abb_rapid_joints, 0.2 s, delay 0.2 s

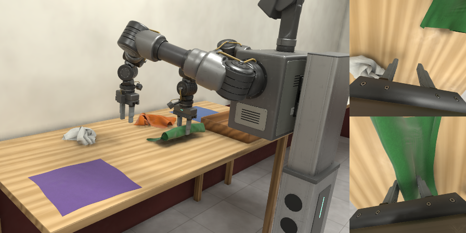R joints 98 -3 -114 88 -65 8 -89, 497 0 852, 0 1 -100, 100 1 0, 43. L joints 107 20 -126 76 -65 23 57, 622 244 921, 0 0 -100, -100 -1 0, 50. Torso joints 703. Base. Camera -481 1079 1346, 67 -69 -28, -70 -71 7
T_ROB_R: MoveAbsJ [97.7,-2.6,-114.0,88.5,-65.5,8.2,-89.2], vmax, fine, tool0;
T_ROB_R: g_MoveTo 43.5;
T_ROB_L: MoveAbsJ [107.4,20.0,-125.6,76.1,-64.6,22.6,57.0], vmax, fine, tool0;
T_ROB_L: g_MoveTo 49.9;
Set_torso [703.1];
Set_base [0.0,0.0,0.0];

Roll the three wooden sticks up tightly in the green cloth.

T_ROB_R: MoveAbsJ [101.6,0.4,-109.6,100.3,-68.5,8.0,-81.1], vmax, fine, tool0;
T_ROB_R: g_MoveTo 39.5;
T_ROB_L: MoveAbsJ [107.4,20.0,-125.6,76.1,-64.6,22.5,57.0], vmax, fine, tool0;
